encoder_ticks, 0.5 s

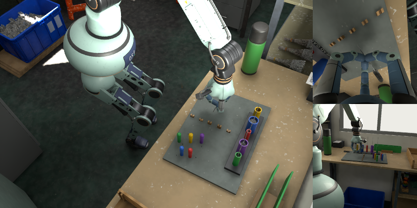R joints 27 39 86 6 45 -136, 483 -257 50, 1 -1 -100, -28 96 -1, 0, tips 0 -8 132, 7 4 132, -7 4 132. Torso joints 204. Base. Camera 498 -890 905, -23 55 -80, 96 28 -8
2350,2490,3029,2117,2562,496,0,0,-8,132,7,4,132,-7,4,132,204,0,0,2048

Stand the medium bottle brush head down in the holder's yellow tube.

2345,2480,3036,2096,2550,510,0,0,-5,130,3,2,129,-3,1,129,203,0,0,2048
